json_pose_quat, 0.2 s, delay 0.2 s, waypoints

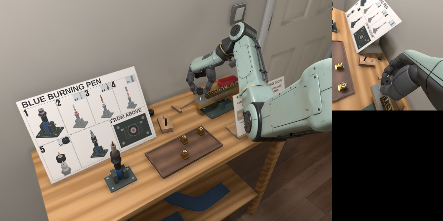R 690 -39 971, 0 1 -100, 55 84 1, 18, tips 20 35 149, 32 72 150, 9 72 150, -13 52 67. Base. Camera -63 294 1532, 75 -19 -63, -26 -96 -2
{"arm": {"position": [0.690, -0.039, 0.971], "rotation": [0.003, -0.284, -0.959, -0.005], "gripper": 0.018, "thumb": [0.020, 0.035, 0.149], "index": [0.032, 0.072, 0.150], "middle": [0.009, 0.072, 0.150], "ring": [-0.013, 0.052, 0.067]}, "base": [0.000, 0.000, 0.000]}

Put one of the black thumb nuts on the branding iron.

{"arm": {"position": [0.692, -0.044, 0.961], "rotation": [0.001, -0.289, -0.957, 0.001], "gripper": 0.004, "thumb": [0.023, 0.064, 0.139], "index": [0.029, 0.057, 0.145], "middle": [0.007, 0.059, 0.144]}}
